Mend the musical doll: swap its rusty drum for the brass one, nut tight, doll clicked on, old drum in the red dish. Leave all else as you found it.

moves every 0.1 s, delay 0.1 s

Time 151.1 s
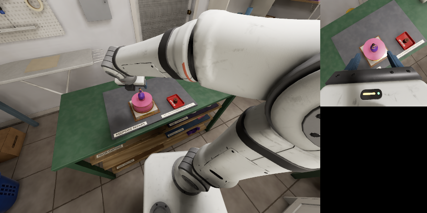C552 R472590356501583555600500497080e540515267

hold
hold
hold
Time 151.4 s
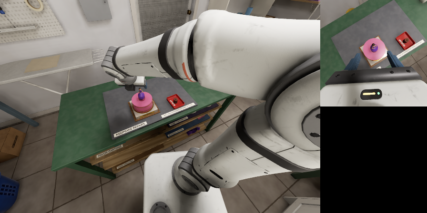C552 R472590356501583555600500497080e540515267

done
